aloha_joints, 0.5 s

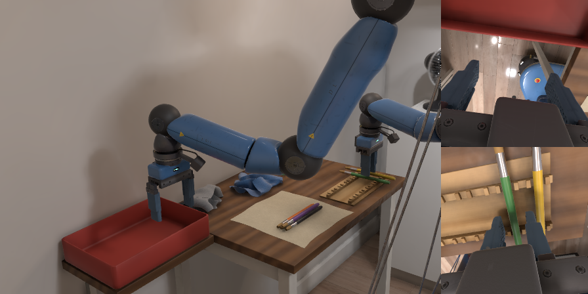R joints 19 -6 101 0 -95 -22, 383 -323 48, 0 0 -100, 5 -100 0, 31. L joints 25 19 90 0 -109 -25, 504 409 156, 0 0 -100, 0 -100 0, 94. Torso joints 738. Base. Camera -393 1121 702, 67 -66 -33, -71 -70 -5
[0.429, 0.334, 1.566, 0.000, -1.900, -0.428, 1.00, 0.340, -0.101, 1.770, -0.001, -1.664, -0.392, 0.33, 0.738, 0.000, 0.000, 0.000]

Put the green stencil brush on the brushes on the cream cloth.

[0.428, 0.334, 1.565, 0.000, -1.900, -0.428, 1.00, 0.339, -0.100, 1.709, -0.003, -1.604, -0.387, 0.34, 0.738, 0.000, 0.000, 0.000]
